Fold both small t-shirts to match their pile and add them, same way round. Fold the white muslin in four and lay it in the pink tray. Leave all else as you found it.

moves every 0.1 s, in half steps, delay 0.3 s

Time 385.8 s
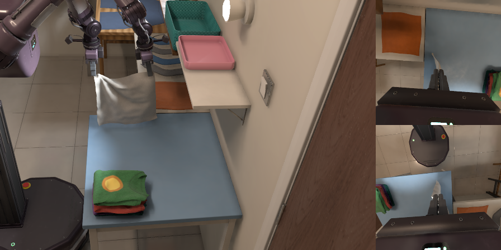C539 R421729604500600500486500599002e418609545 L480729613517599502515500401002e415629654

R490506498512522502500 L504506503502500488500
R494516489514522504500 L504516490502500488500
R498526477514520504500e525516470 L505524479502500490500
R501532470512518504500 L507530469501500492500
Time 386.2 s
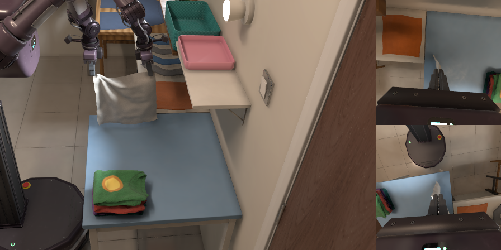C539 R419730604499600505496495600002e421611541 L480730614522598503515500401002e414629656

R505532468510518504500 L507532469501500494500
R505532470510516504500 L505534470499500496500
R504532472508514503500 L504532474496500497500
R504532472506512503500 L504530474494500497500
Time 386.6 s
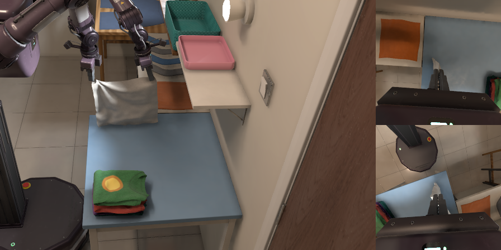C539 R419736600497599514511486598002e426614535 L482736609528596504515499401002e417633652

R504530474506512503500 L504530474494500497500
R504530474504512503500 L504530472496500497500
R504530472504512503500 L505528470496500499500e512522476
R505530470504510503500e521532469 L504528472496500499500
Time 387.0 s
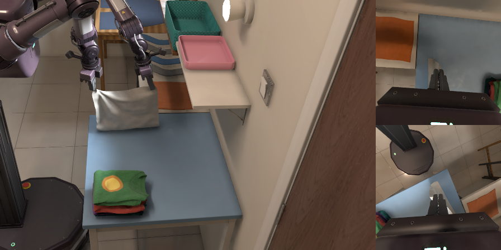C539 R421743594497598520521481596002e431619529 L484743604530595501515496401002e420638649

R505528470504508503500e524542461 L504528472496502499500
R504528472502508502500e525546457 L505528470496502501500
R505528470502508500500e521550457 L505528470496500501500
R505528470502508500500e520552449 L505528470496500501500
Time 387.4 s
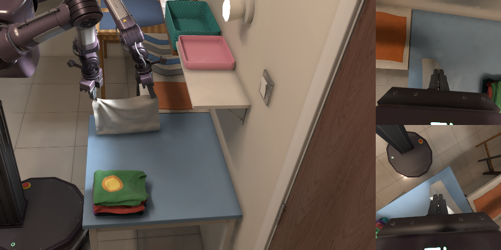C539 R422750588496597523530479593002e435626523 L485750598531595498515494401002e422643645

R505528470502508502500e516550450 L505526470494500501500
R505528470502508502500e509548453 L505526470
R505528470502508502500e506548450 L505526470496500499500
R503526470500506502500e504548452 L503526470496500501500
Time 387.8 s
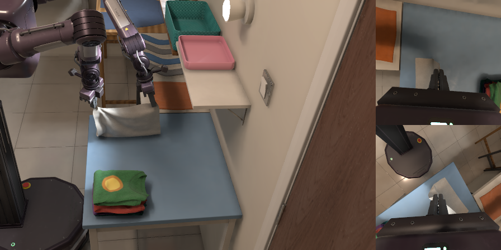C539 R424757582496597525536478591002e439637512 L487757591529595495515491402002e424649640

R505526470500506500500e499546453 L504526472496500501500
R505526470500506500500e496534459 L505524470496502499500
R505524470e495530465 L505524470494502499500
R505524470500504500500e494532463 L503524470494500501500e502536476
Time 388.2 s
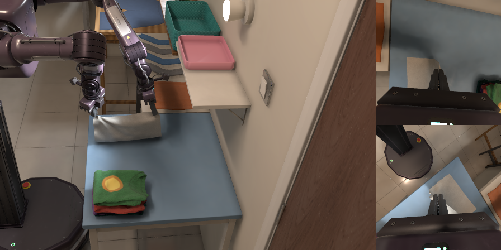C539 R425763575496597526541478589002e440647501 L488763584528596492515488402002e425655634

R503526468500504502500e491528464 L503524470496500501500e500548476
R503524468500504502500e491522468 L503524468496500501500
R505524470e491524470 L503522468496500501500
R505524468500504500500e488530464 L503522470496500499500
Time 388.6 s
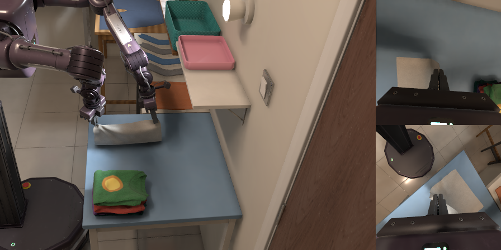C539 R426769568496597526544478587002e438653493 L490769577528595489514484402002e425663629

R503524468500504500500e485526467 L503522470494500499500e495542471
R503522468500504502500 L503522468494500499500e491544468
R503522470500504502500 L503522470494500499500e490538462
R503522470498504500500 L501522470494500499500e488538462
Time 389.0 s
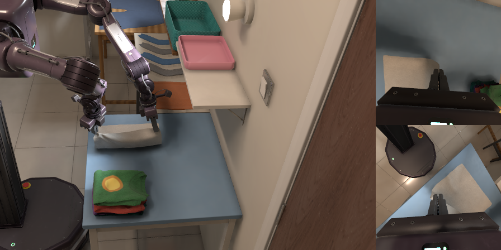C539 R428775561496596526546479586002e435659485 L491775570527595486514481403002e424670623

R503520470 L502518472494500497500e485540465
R502516476500502500500e489512480 L499514478e487532468
R501510484e489512480 L498510486
R499504492500502500500e494508489 L497502493498500500500
